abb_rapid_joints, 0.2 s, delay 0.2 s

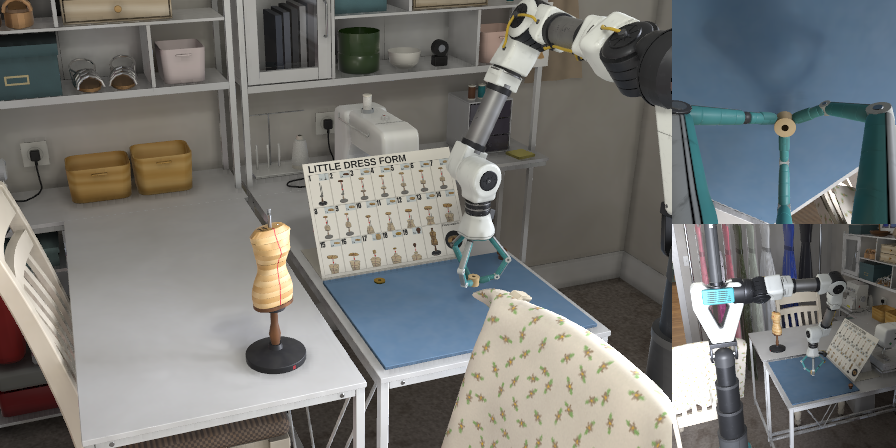R joints 51 98 -116 100 -99 26 87, 139 -546 790, 0 0 -100, -16 99 0, 22, tips 0 -17 167, 16 9 168, -15 9 167. Torso joints 511. Base. Camera 1000 980 1698, -30 -87 -39, -95 33 -1
MoveAbsJ [51.2,98.2,-115.6,99.7,-99.3,25.9,87.2], vmax, fine, tool0;
g_MoveTo 21.6;
Set_thumb [0.0,-16.5,167.4];
Set_index [15.5,9.3,167.5];
Set_middle [-14.6,8.7,167.3];
Set_torso [511.2];
Set_base [0.0,0.0,0.0];

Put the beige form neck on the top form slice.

MoveAbsJ [57.3,101.4,-100.7,106.0,-97.0,47.1,87.7], vmax, fine, tool0;
g_MoveTo 6.7;
Set_thumb [0.0,-13.2,165.9];
Set_index [11.2,6.3,165.7];
Set_middle [-11.0,6.9,165.8];
Set_base [0.1,-0.1,0.0];
